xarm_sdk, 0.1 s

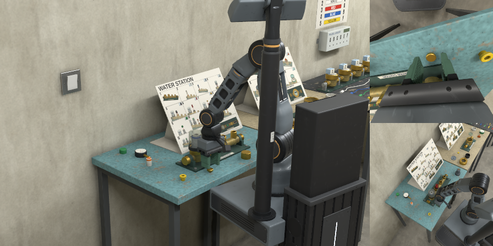R 312 94 41, 0 0 -100, -14 99 0, 41. Camera -1162 1212 885, 78 -53 -35, -56 -83 0
arm.set_servo_cartesian([312.5, 93.5, 40.9, 179.8, 0.2, -171.7])
arm.set_gripper_position(370)

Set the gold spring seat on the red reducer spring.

arm.set_servo_cartesian([312.7, 93.7, 37.6, 180.0, -0.1, -171.3])
